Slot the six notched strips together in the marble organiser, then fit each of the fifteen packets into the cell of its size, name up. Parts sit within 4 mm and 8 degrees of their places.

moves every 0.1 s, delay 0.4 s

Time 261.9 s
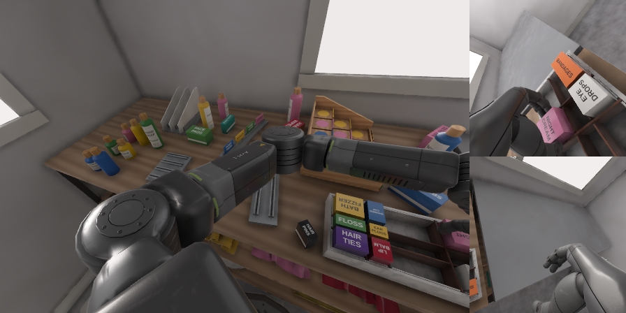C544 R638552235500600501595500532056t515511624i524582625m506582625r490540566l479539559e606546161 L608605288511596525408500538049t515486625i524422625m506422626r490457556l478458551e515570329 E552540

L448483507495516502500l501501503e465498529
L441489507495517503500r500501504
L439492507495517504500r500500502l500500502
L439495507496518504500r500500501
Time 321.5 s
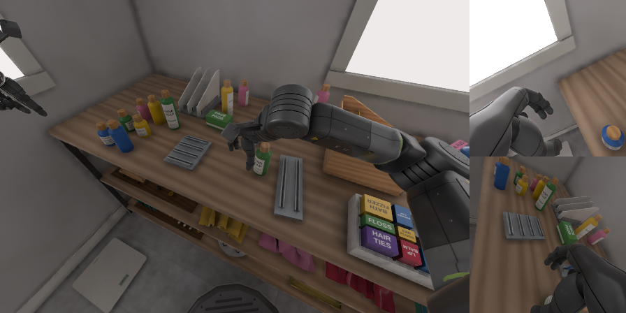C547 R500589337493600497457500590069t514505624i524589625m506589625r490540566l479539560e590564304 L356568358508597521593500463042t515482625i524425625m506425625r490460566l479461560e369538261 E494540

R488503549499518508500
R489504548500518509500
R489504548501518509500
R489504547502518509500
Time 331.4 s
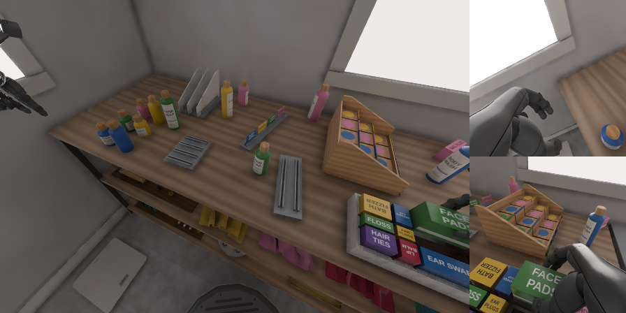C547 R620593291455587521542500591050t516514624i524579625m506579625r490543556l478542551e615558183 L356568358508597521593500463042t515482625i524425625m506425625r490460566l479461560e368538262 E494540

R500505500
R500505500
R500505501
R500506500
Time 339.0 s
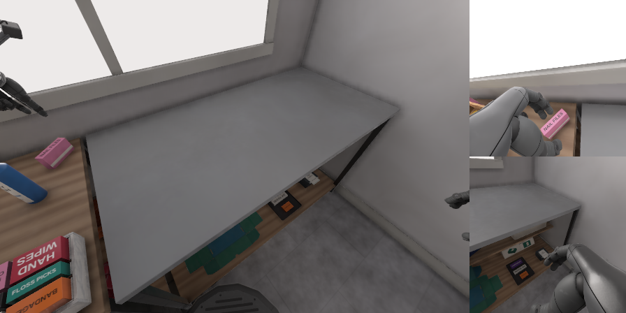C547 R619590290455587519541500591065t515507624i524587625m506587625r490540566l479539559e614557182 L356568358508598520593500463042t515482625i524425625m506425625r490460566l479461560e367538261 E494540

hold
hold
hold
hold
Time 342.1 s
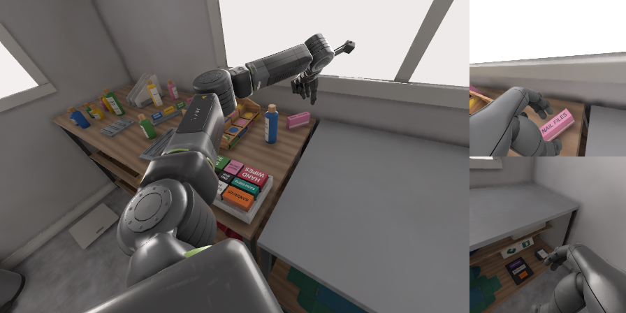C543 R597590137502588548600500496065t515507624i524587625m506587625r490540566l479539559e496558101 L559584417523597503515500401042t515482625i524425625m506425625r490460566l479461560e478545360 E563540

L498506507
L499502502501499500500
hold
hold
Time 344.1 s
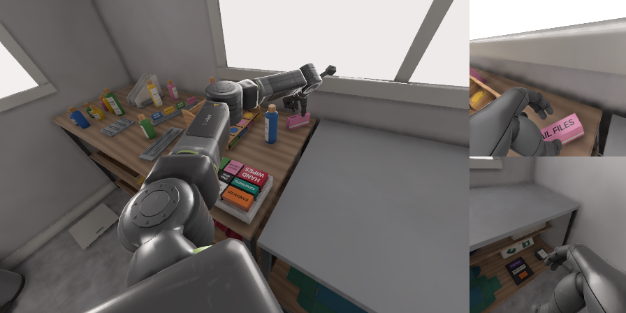C543 R597590137502588548600500496065t515507624i524587625m506587625r490540566l479539559e496558101 L555603427525597508531500405042t515482625i524425625m506425625r490460566l479461560e483551360 E563540

hold
L500500500
hold
hold
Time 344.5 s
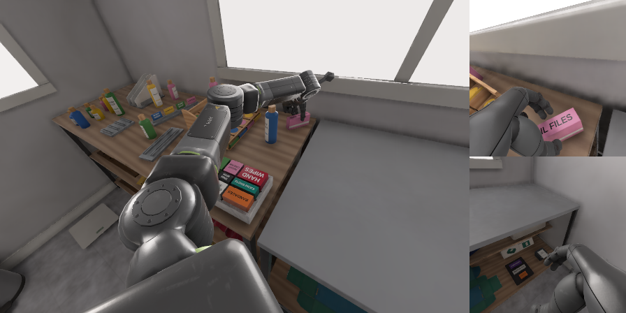C543 R597590137502588548600500496065t515507624i524587625m506587625r490540566l479539559e496558101 L555608427525597507531499405042t515482625i524425625m506425625r490460566l479461560e483553359 E563540

hold
Le499508500
Le499515500
Le499519499
Le500519498
Le501519498
Le501520497
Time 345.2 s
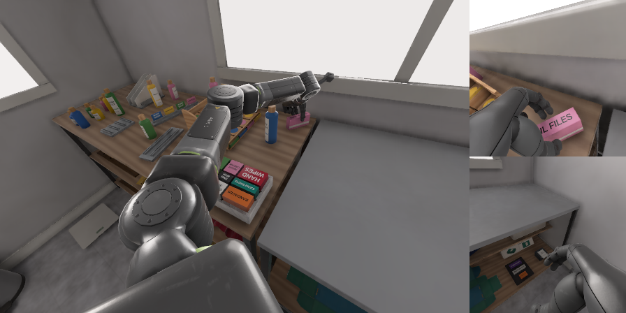C543 R597590137502588548600500496065t515507624i524587625m506587625r490540566l479539559e496558101 L555608427525597507531499405042t515482625i524425625m506425625r490460566l479461560e483554360 E563540

Le502518497
Le503518496
L501500500e505518496
Le506519495
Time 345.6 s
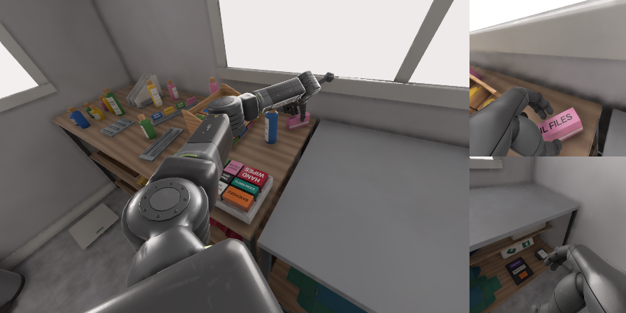C543 R597590137502588548600500496065t515507624i524587625m506587625r490540566l479539559e496558101 L555608427525597507531499405042t515482625i524425625m506425625r490460566l479461560e483563359 E563540

Le506519494
Le507519493
Le508519492
Le510518491
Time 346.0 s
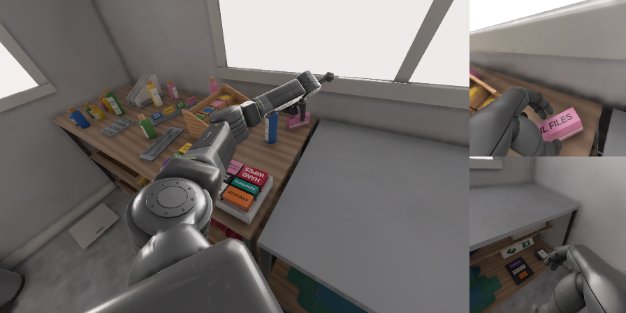C543 R597590137502588548600500496065t515507624i524587625m506587625r490540566l479539559e496557101 L555608427525597507531499405042t515482625i524425625m506425625r490460566l479461560e484568358 E563540

Le511518490
Le512517490
Le513517489
Le515515489
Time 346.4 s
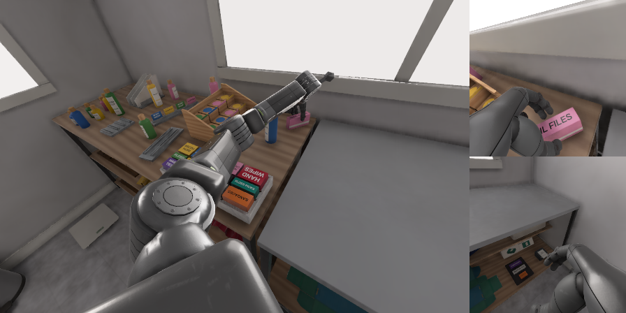C543 R597590137502588548600500496065t515507624i524587625m506587625r490540566l479539559e496557101 L555607427525597507531499405042t515482625i524425625m506425625r490460566l479461560e487577354 E563540

L500500500e513512490
hold
hold
hold
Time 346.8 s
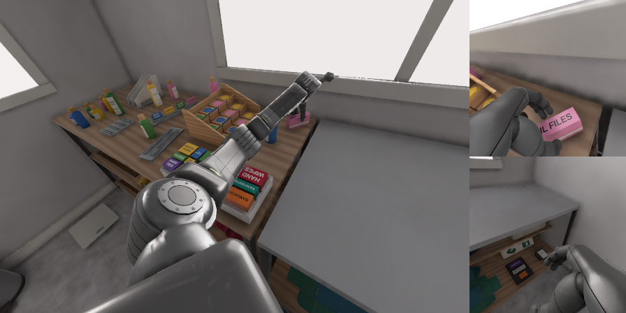C543 R597590137502588548600500496065t515507624i524587625m506587625r490540566l479539559e496557101 L555608427525597507531499405042t515482625i524425625m506425625r490460566l479461560e492583351 E563540

Lt500498500i500501500
Lt500493500i500506500m500506500
Lt500488500i500512500m500511500
Lt500488500i500512500m500512500
Lt500497499i500501499m500501499
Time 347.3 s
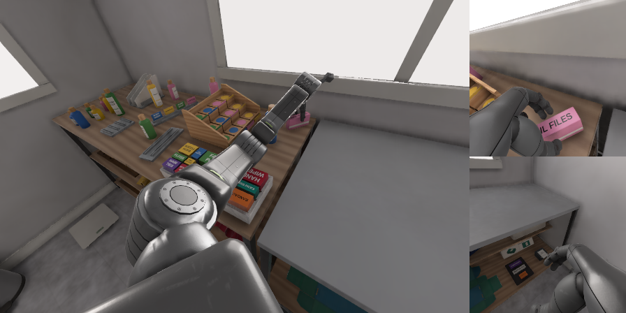C543 R597590137502588548600500496065t515507624i524587625m506587625r490540566l479539559e496558101 L555608427525597508531500405042t515482625i524425625m506425625r490460566l479461560e494585349 E563540

Lt500493498i499502499m500501499r500500498l500500499
Lt501488496i499504498m500503498r500500497l500500497
L500495500m500505499r500500497l501500497
L500488500i499506499r500500497
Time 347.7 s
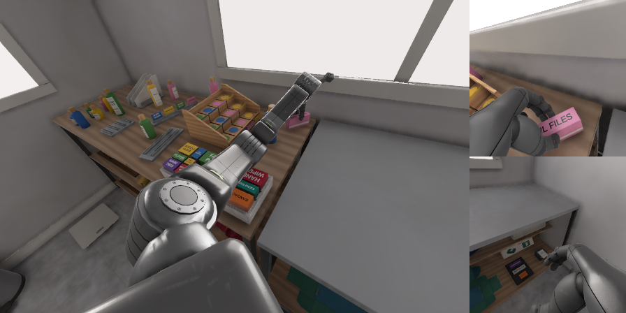C543 R597590137502588548600500496065t515507624i524587625m506587625r490540566l479539559e496558101 L555608427525597508531500405024t515473625i524435626m506434626r490460566l479461560e494585349 E563540

L500476500t501491498m499506498r500500497l501499498
L500466500r500500497l500500498
L500455499500501500500r500500497l500500498
L500447496500504500500r500499497l500500498
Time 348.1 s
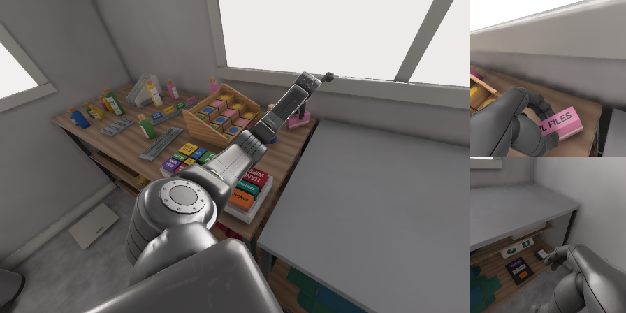C543 R597590137502588548600500496065t515507624i524587625m506587625r490540566l479539559e496558101 L555607427525597508531500405023t515471624i524433625m507433625r490460563l479461557e494585349 E563540

L498443488500507500500
L494446477500509500500m500504499r500499498l500499498
L488454467500510500500
L483462459500511500500
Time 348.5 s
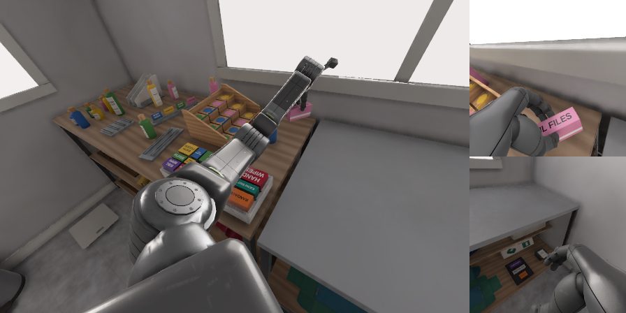C543 R597590137502588548600500496065t515507624i524587625m506587625r490540566l479539559e496558101 L555594427525597508530500405023t515471624i523434625m506434625r490460560l479460554e496580351 E563540

L477470455500511500500r499499499l500499499
L473477452499511500500
L468483453499510500500e461505508
L465488454499510500500r500498499e439491513
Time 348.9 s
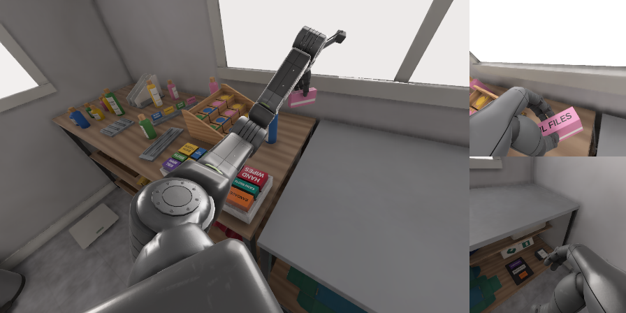C543 R597590137502588548600500496065t515507624i524587625m506587625r490540566l479539559e496558101 L552574417526597505519500402023t515471624i523434625m506434625r490459557l478459552e495575353 E563540

L461492455499510501500e426482513
L458495456499510501500e425478507
L458498459499510501500e426478501
L460500463499510500500e435483494
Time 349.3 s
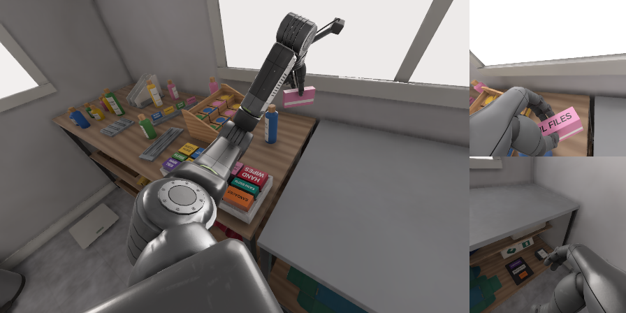C543 R597590137502588548600500496065t515507624i524587625m506587625r490540566l479539559e496557101 L542565399527596502505501400023t515471624i523434625m506434625r490458556l478458551e485579355 E563540

L462501467498509500500e451498490
L463502470498508500500e468514487
L462504472499508501500e472519486
L460505474499508501500e468518483
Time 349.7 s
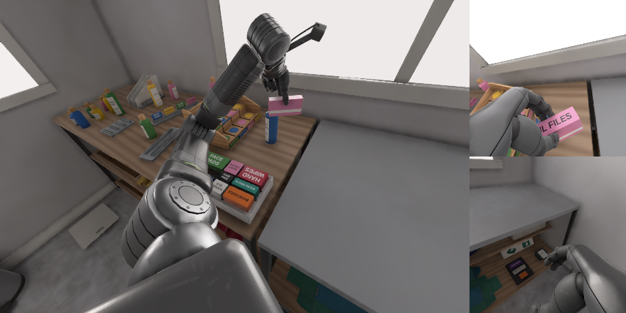C543 R598590137502587548600500496065t515507624i524587625m506587625r490540566l479539559e496557101 L526564383526597499492501400023t515471624i523434625m506434625r490457556l478458551e457572358 E563540

L459506476499508501500e464515480
L458506477499508500500e463517476
L454509477499509500500e462521470
L449511477499510500500e462527463
